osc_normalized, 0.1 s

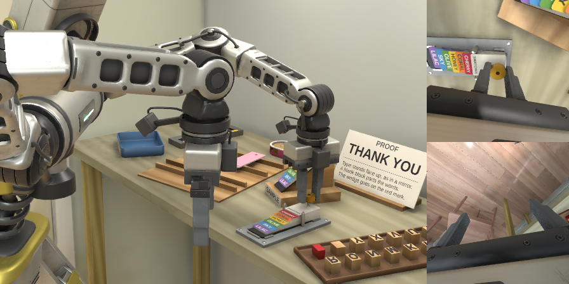R 351 -306 205, 0 0 -100, 0 100 0, 110. L 542 141 57, 0 0 -100, 87 50 0, 25. Base. Camera 411 -1167 608, -5 95 -32, 100 6 1

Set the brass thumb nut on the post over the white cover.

[0.000, 0.000, 0.000, 0.000, 0.000, 0.000, -1.00, -0.002, 0.000, -0.016, 0.000, 0.000, 0.000, 0.63, 0.000, 0.000, 0.000]
